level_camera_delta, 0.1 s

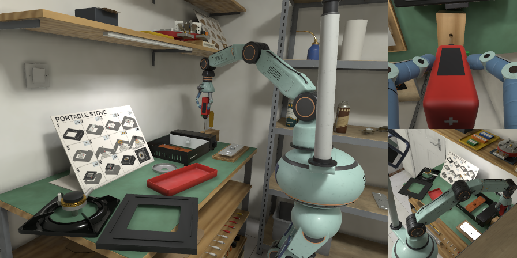R 79 210 1579, -2 100 2, -47 -3 88, 41, tips 0 -31 145, 25 13 144, -24 12 145. Base. Camera 443, 1 22 98, 100 -4 0

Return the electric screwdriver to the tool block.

R500507500500500500485t501531484i470471475m520485489
